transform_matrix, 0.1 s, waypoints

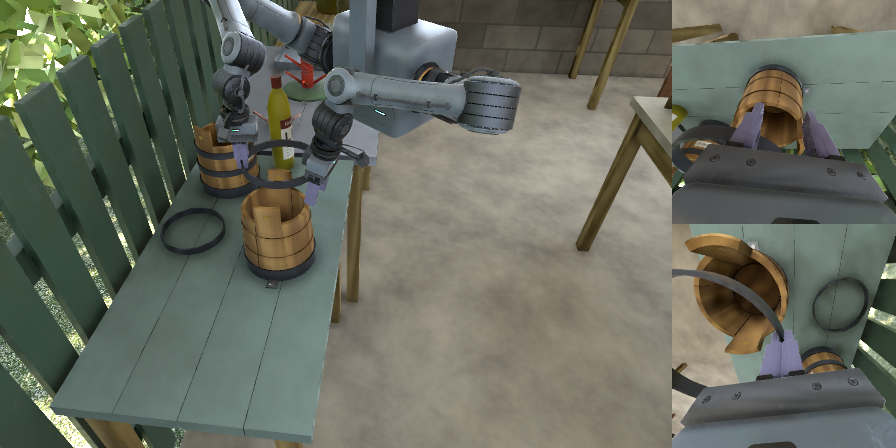R 461 -78 297, 1 -1 -100, 75 -66 1, 4. L 398 134 279, 10 -20 -98, 90 43 0, 55. Base. Camera 988 820 970, -52 -54 -66, -72 70 -1
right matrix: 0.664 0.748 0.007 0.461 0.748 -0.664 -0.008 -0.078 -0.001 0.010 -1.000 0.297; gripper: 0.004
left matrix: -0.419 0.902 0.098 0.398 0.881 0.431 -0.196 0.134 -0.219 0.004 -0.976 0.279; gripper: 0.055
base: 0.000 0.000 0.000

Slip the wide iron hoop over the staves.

right matrix: 0.773 0.634 -0.001 0.472 0.634 -0.773 0.004 -0.079 0.002 -0.003 -1.000 0.288; gripper: 0.000
left matrix: -0.396 0.914 0.090 0.385 0.892 0.406 -0.201 0.126 -0.220 0.000 -0.976 0.274
